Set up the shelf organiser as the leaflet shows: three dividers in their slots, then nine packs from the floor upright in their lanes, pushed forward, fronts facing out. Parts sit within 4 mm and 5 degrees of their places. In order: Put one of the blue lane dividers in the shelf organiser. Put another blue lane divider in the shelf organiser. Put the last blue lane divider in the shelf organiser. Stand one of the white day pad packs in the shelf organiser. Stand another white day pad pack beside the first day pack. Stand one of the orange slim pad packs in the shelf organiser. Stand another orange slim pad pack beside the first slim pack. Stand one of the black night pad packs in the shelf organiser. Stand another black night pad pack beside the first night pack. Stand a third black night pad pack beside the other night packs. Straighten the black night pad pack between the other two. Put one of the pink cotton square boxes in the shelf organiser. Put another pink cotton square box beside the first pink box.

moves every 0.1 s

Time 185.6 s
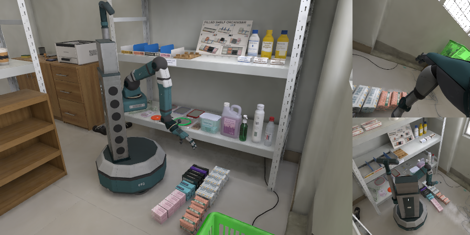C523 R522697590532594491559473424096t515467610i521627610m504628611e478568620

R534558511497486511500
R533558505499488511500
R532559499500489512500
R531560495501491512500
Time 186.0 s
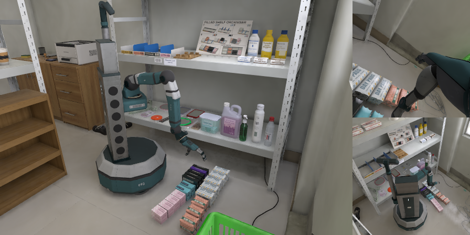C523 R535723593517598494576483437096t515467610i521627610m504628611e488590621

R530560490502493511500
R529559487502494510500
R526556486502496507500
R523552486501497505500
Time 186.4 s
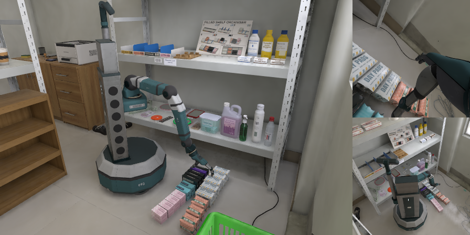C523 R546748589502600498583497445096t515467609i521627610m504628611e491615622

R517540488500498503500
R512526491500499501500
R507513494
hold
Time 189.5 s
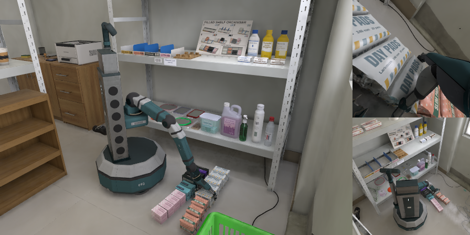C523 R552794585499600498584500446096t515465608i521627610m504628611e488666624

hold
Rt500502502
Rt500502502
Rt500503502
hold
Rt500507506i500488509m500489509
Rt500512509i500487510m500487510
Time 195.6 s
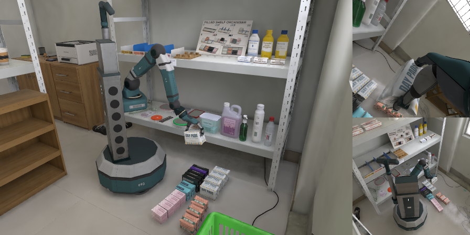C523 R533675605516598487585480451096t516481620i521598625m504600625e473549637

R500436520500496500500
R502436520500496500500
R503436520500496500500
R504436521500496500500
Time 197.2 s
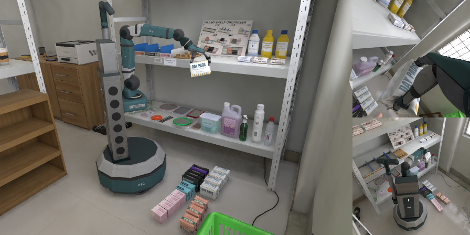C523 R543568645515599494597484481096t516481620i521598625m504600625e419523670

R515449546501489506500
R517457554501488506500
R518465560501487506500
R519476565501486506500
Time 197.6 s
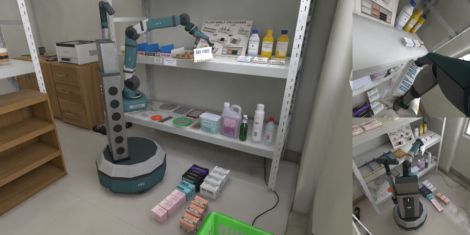C523 R549551667507600497600493499096t516481620i521598625m504600625e429523669

R519485569501485506500
R519493571500486505500
R519500570500486503500
R516506563500488502500
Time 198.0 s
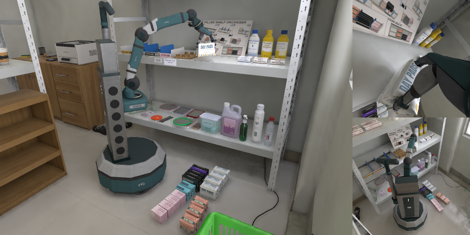C523 R556548695501600497598500520096t516481620i521598625m504600625e444526673

R512510552501491501500
R508514535501494500500
R504517520
R502515509500499500500
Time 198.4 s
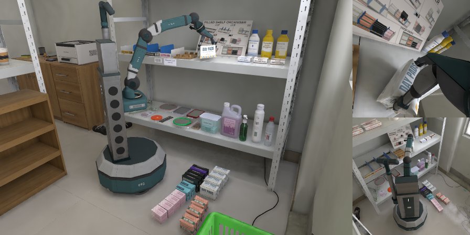C523 R559554707500600497596500527096t516481620i521598625m504600625e450528677

R500509504
R500505501500500500500
hold
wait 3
R500500500t500502500i500499500m500499500
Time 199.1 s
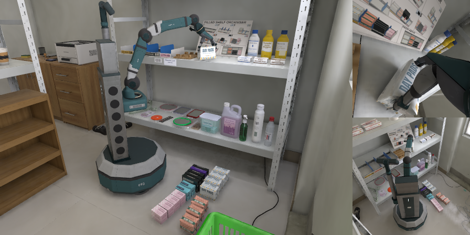C523 R559556707500600497596500527096t516481620i521598625m504600625e449528677

Rt500500499i500507497m500506498
Rt499498498i500514495m500513496
Rt499498498i500515494m500514495
Ri500512495m500511496
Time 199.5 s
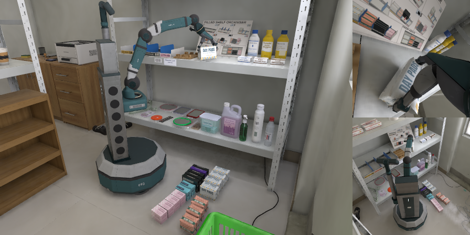C523 R559556707500600498596500527096t516479618i521611621m504612621e449528677

Ri500508496m500507497
R500500500501502500500i500502498
R500500500504505501500i500499500m499500500
R499500499508511501500i500498501m500498501
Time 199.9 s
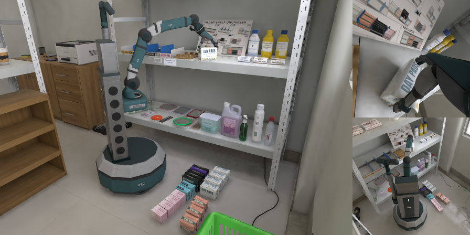C523 R559556707500600500597500524096t515478617i521617617m504619619e449528677

R499500498513518501500
R498500497517523500500t500502501
R498501497521526499500t500506503i500497501m500497501
R498501497523527497500t500507503i500496501
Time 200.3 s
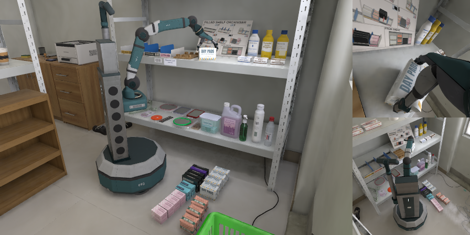C523 R559556708503597524600499492096t515480618i521615618m505617619e443526675

R499501497524526495500m500497501
R499502496525524493500
R498503496525522490500
R497503497524518489500
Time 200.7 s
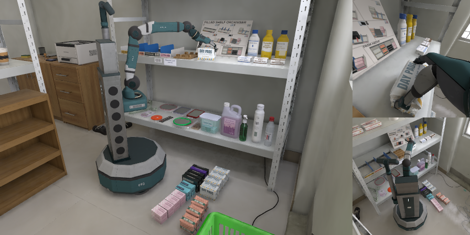C523 R559556708526581552590499457096t515484620i521612619m505616620e431523672

R497503498521514489500
R498503498517510490500i500500501m499497501
R499502499512506493500t501500500m499498501
R500501499507504497500t500498500i500501500m499499500
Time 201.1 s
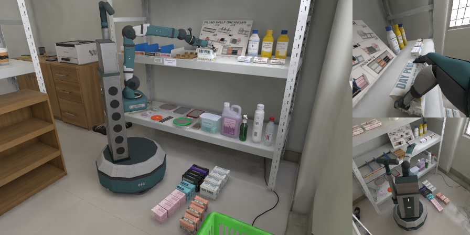C523 R559556707546561565582499443096t515484620i521613620m505616620e423523670

Rt499493498i500505497m499503498
Rt501488494i500509494m499507495
R500501500500500500500t502489494i500510493m499508494
Rt501491493m499506495
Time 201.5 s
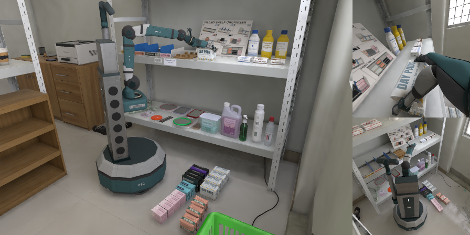C523 R559556707547559566581500442096t516473615i521621615m505622615e423523670

Rt498494494m499504497
Rt497496495m499502498
Rm499500500
R501497500499500500500
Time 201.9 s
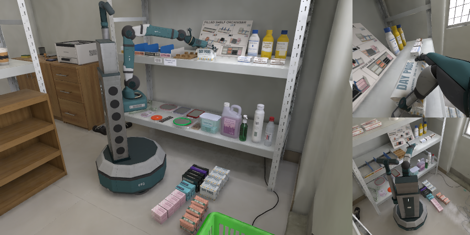C523 R559556707547559566581500442096t515466609i522624612m504626612e423523670

R501493500498499501500t500504503i500498501m500498501
R501487500495498503500t501507505i499496502m500497501
R501479500491495506500
R502476501485491508500t500504503
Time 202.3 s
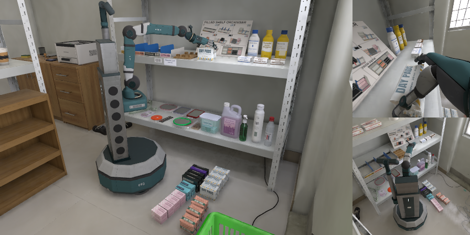C523 R559551707542566563583500445096t515471612i521621614m504623613e425523671

R502478501479487510500i500499501
R502483501476483512500t500496498i500503499m500502500
R502488502474479511500t500496498i501504498
R502493504474475509500
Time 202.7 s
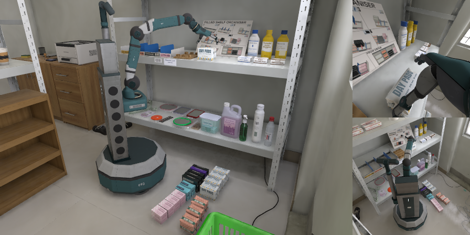C523 R559544707516589543594498467096t515470612i521622613m504624614e438524674

R502497505473471506500
R501499505474468503500t500506505i500488509m500488509
R500500505474466500500t500512508i500488509
R499500505475465496500t500511507i500486509m500487508
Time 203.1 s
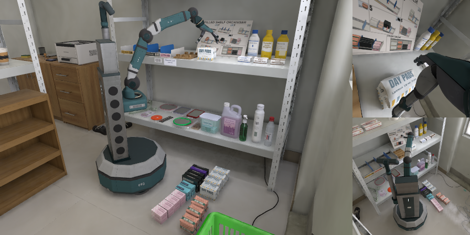C523 R559544707500600508599499513096t515474616i521616619m504617620e451529677

R498500505476465493500t500508504i500486507m500486505
R497500505476465490500i500492504m500494503
R496501504477467486500t500503501i500494502m500496502
R495502503479470483500t500506503i500497501m500496501
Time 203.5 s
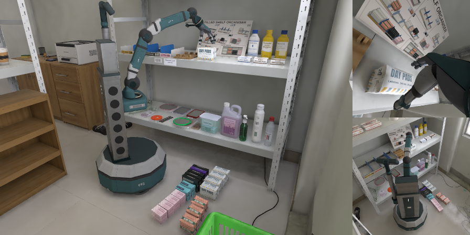C523 R558544708519595476580499560096t515483620i521605625m504607625e448528678

R494502502480473481500t500504503
R495503501481476479500t500504502
R495503501484480478500t500505502
R496503501487486481500t500503501
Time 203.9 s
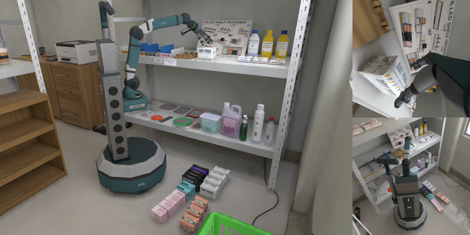C523 R558544708557575466553499585096t515487623i521600626m504602625e433524674

R497502500491491487500t500507502i500498500m500498500
R499502500495495493500t500503501i500502499m500499500
Rt500501500m500501500
Rt500499500m500501500
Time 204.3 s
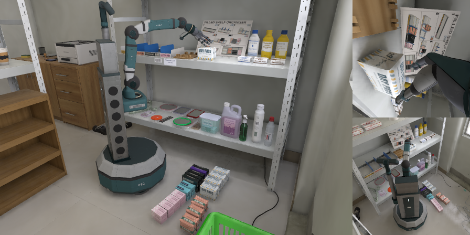C523 R557544708569564465545500589092t515492624i521597627m504601625e428523672

R500500500
hold
hold
R500503499501501501500
R501507499501501502500
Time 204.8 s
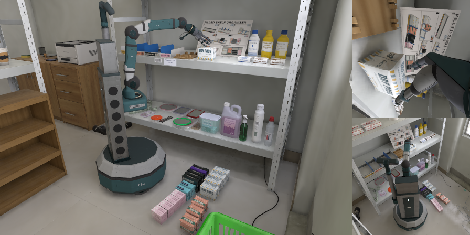C523 R557545707568565465546500589094t515491624i521598627m504602625e428523672

R501514499501501502500
R501519499501502503500
R500520498
R500520499501501501500
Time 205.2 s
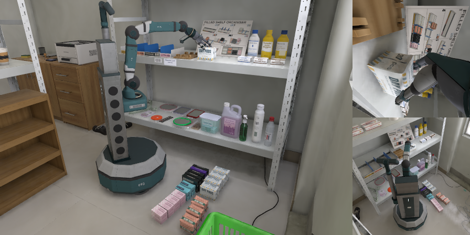C523 R558553707565567465547500588093t515491624i521598627m504602625e428523672

R500515500
R500510500t500506500i500501499m500494500
R500505500t500512500i500494499m500488500
Rt500512500m500488500
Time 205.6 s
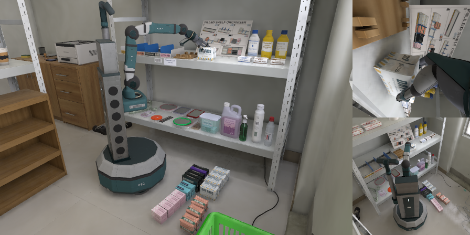C523 R558557707565568465548500588079t515500625i521594627m504594625e428523672

Rt500504500m500495500
Rt500501500i500499499
Rt500505500i500501500m500498500
Rt500503500i500497500
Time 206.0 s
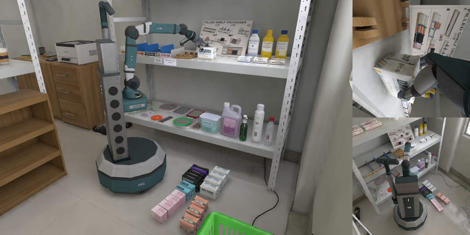C523 R558557707565568465548500588072t515504624i521592626m504590625e428523672

Rt500503500i500499500m500498500
Rt500506500i500495500m500497500
Rt500508500i500495500m500497500
R500500500500500501500m500496500
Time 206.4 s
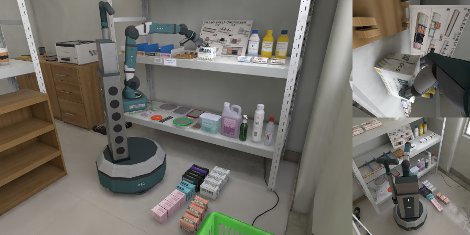C523 R558557707565568465548500588064t515508624i521587626m504588626e428523672

R501499500502502503500i500496500m500496500
R502499500505505507500
R503498500509510513500t500502500
R504497500513515518500i500498500
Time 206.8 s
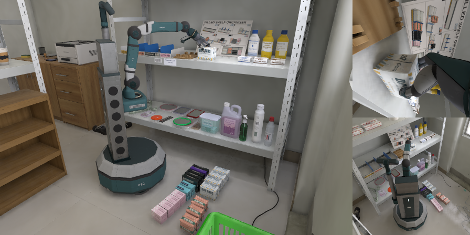C523 R558557707551579466557499582062t515509625i521586626m504585626e432523673

R505497499517521520500t500501500
R505497498520526520500i500499500
R505497497522531518500t500501500
R505498497523533516500
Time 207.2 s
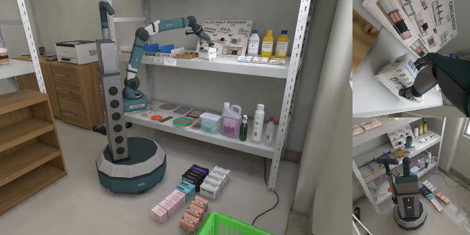C523 R559556707514597481585498553063t515508624i521586626m504585625e444526676

R503499496524535512500t500501500
R502500495525536508500
R501499494526536505500
R500500495527535502500i500499500
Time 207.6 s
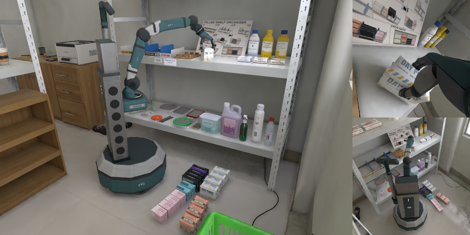C523 R559556707501599515600498502063t515507624i521587626m504585625e446527676

R499501495527533498500
R497501494527530495500
R497502495525525493500i500499500
R497502496521519493500t501501500
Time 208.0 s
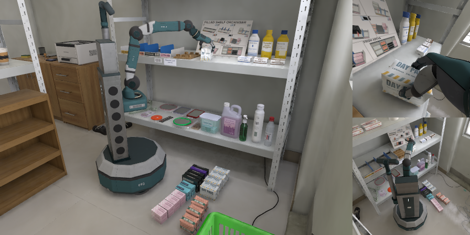C523 R559556706521586547592498461063t514507624i521587626m504585625e435524673

R498502498512510496500t501499500i500501500m500502500
R500501499502502500500t501496500i500504500m500505500
R501500500495496503500t501494500i500506500m500507500
R501500501493495504500t501494500m499506500
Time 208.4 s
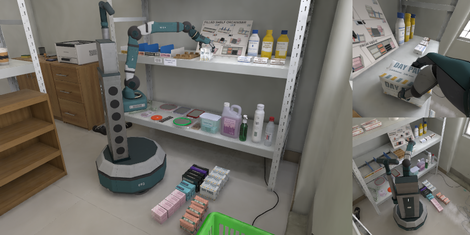C523 R559556706522585548591499460074t515503624i521592626m505591625e432523672

R501499501496496503500m499504500
Rt500498500m500502500
R500500500
hold
Rt500501500
hold
Rt500506500i500495500m500494500
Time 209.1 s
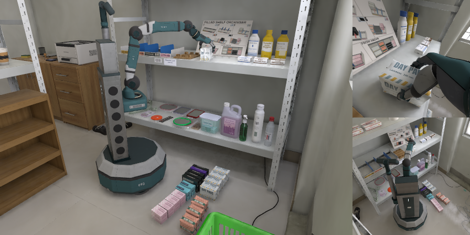C523 R559556706519586547592500461078t515500624i521593626m504593625e434524673

Rt500512500i500489500m500488500
Rt500512500m500488500
Rt500511500i500490500m500494500
Rt500504500i500499500m500499500
Rt500508500i500497500m500497500
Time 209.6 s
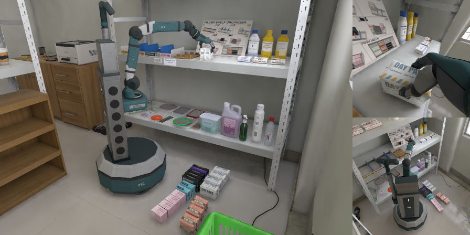C523 R559556706519586547592500461060t515509624i521584626m504585626e434524673

R500500500500500500500t500509499i500497499
Rm500496499
Ri500495499m500496499
Rt500508500i500495500m500495499
hold
Ri500495500m500495500
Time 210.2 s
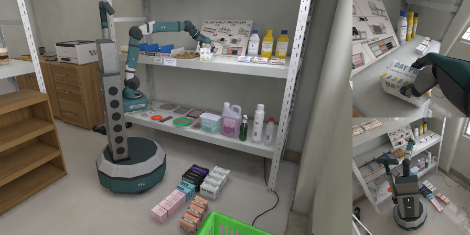C523 R559556706519586547592500461053t515513624i521581625m504582625e434524673

Rt501508500
R500498500
R500493500t501508499i500495500m500495499
R499485501t500508499
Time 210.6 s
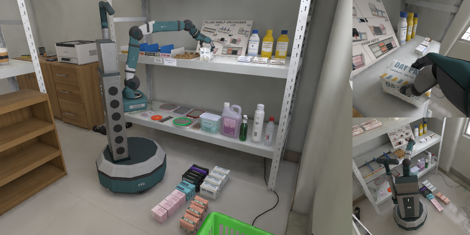C523 R559555706519586547592500461050t515514625i521579625m504580625e435524673

R497471505500499500500
R496460510500498500500t500508499
R492458520500496500500m500496500
R487461530500493500500t500506500
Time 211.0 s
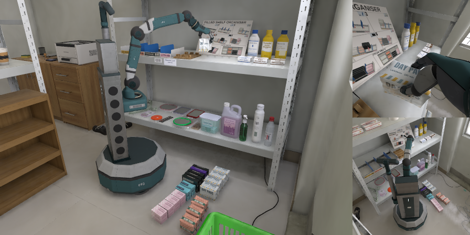C523 R556539712517586547594500466049t515515624i521578625m504580625e437524674

R481471542500490500500t500505500i500498500
R477482551500489500500t500504500
R474492556500488500500t500504500i500499500m500497500
R472498557501487500500t500504500
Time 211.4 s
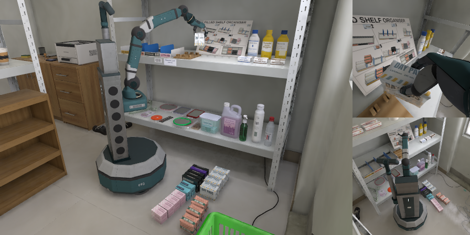C523 R546532733509587549598500482051t515513625i521579626m504580626e438525677

R469501557501487500500
R467502557500487500500t501506499i500497499
R464502555500487500500t501508499i500496499m500496499
R462501553501487500500t501510499i500495500m500495499
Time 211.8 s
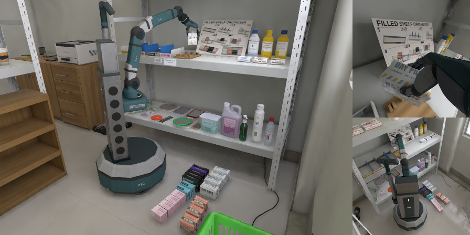C523 R532533755500587550600500501050t515514625i521578625m504579626e436524680

R459501551501487500500i500496500
R457501550500487500500t500507499i500497500m500496499
R455500547500487501500t500505500i500498500
R452500545501487501500t500504500i500499500m500497500
